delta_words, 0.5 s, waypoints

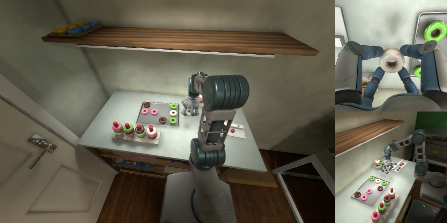R 157 605 538, 3 99 14, -63 -9 78, 50, tips 0 -34 156, 38 0 157, 0 35 157, -33 0 156. Base. Camera 707, 0 75 66, 100 0 0

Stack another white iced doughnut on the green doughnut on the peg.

R right 147 up 57 away 109 tipaway 1 cw 1 close 15t500503499i494500498m500493498r507500498
